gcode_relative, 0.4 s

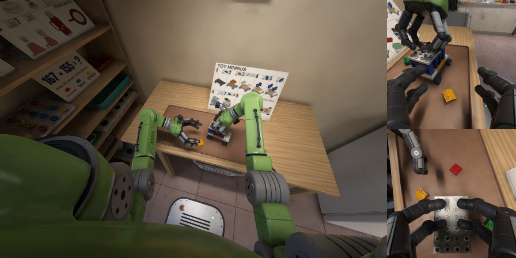R 549 15 112, 10 47 -88, 98 -20 0, 16, tips 19 -16 130, 18 16 130, -18 16 129, -18 -16 129. L 459 97 115, 13 -90 -41, -99 -14 0, 87, tips 18 52 147, 18 -52 147, -18 -52 147, -18 52 147. Base. Head 15 56. Camera 100 19 697, 55 15 -83, 26 -96 0

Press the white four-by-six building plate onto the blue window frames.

T1 G91 G1 X-2.9 Y0.4 Z-13.3 A0.0 B0.0 C0.0 S15.8
T1 M100 (middle) 0.0 -0.7 1.0
T1 M100 (ring) 0.0 -0.1 1.1
T2 G91 G1 X-1.0 Y-0.5 Z0.4 A0.0 B0.0 C0.0 S87.4
